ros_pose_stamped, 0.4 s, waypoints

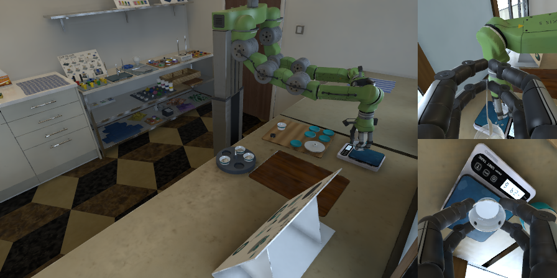R 713 -231 78, 9 5 -100, -44 90 0, 32, tips 19 -24 146, 18 24 146, -18 24 146, -18 -24 146. L 679 -108 294, 28 -96 3, -92 -28 -26, 0, tips 18 7 146, 18 -6 145, -18 -7 146, -18 7 146. Base. Camera 630 -1421 759, -46 71 -54, 85 52 -5
right_pose: {position: {x: 0.7128, y: -0.2307, z: 0.0778}, orientation: {x: -0.224, y: 0.973, z: 0.013, w: 0.047}}
right_gripper: {position: 0.0317}
right_thumb: {thumb_x: 0.0187, thumb_y: -0.0240, thumb_z: 0.1459}
right_index: {index_x: 0.0184, index_y: 0.0237, index_z: 0.1458}
right_middle: {middle_x: -0.0184, middle_y: 0.0242, middle_z: 0.1461}
right_ring: {ring_x: -0.0184, ring_y: -0.0244, ring_z: 0.1461}
left_pose: {position: {x: 0.6794, y: -0.1080, z: 0.2937}, orientation: {x: 0.499, y: -0.487, z: 0.626, w: 0.350}}
left_gripper: {position: 0.0000}
left_thumb: {thumb_x: 0.0184, thumb_y: 0.0072, thumb_z: 0.1460}
left_index: {index_x: 0.0184, index_y: -0.0062, index_z: 0.1455}
left_middle: {middle_x: -0.0184, middle_y: -0.0073, middle_z: 0.1461}
left_ring: {ring_x: -0.0184, ring_y: 0.0075, ring_z: 0.1465}
base: {forward: 0.0000, left: 0.0000, turn_left: 0.000}

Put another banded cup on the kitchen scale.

right_pose: {position: {x: 0.7239, y: -0.2334, z: 0.0560}, orientation: {x: -0.220, y: 0.974, z: 0.012, w: 0.058}}
right_gripper: {position: 0.0161}
right_thumb: {thumb_x: 0.0186, thumb_y: -0.0192, thumb_z: 0.1447}
right_index: {index_x: 0.0184, index_y: 0.0187, index_z: 0.1448}
right_middle: {middle_x: -0.0184, middle_y: 0.0182, middle_z: 0.1451}
right_ring: {ring_x: -0.0184, ring_y: -0.0184, ring_z: 0.1451}
left_pose: {position: {x: 0.6786, y: -0.1079, z: 0.2941}, orientation: {x: 0.498, y: -0.487, z: 0.626, w: 0.351}}
left_thumb: {thumb_x: 0.0184, thumb_y: 0.0059, thumb_z: 0.1447}
left_index: {index_x: 0.0184, index_y: -0.0031, index_z: 0.1443}
left_middle: {middle_x: -0.0184, middle_y: -0.0029, middle_z: 0.1443}
left_ring: {ring_x: -0.0184, ring_y: 0.0032, ring_z: 0.1449}
base: {forward: -0.0001, left: -0.0001, turn_left: 0.000}
